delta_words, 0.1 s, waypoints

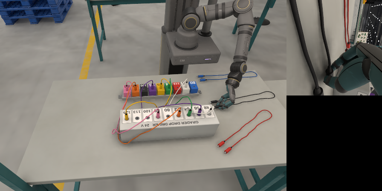R 384 736 631, -69 70 -18, 22 -3 -97, 1, tips 12 30 103, 14 51 105, 5 37 55. Base. Camera 748, -1 72 69, 100 1 0

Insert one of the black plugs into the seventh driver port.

R up 30 tipright 1 close 1t501506499i500492497m500500498 B500501500
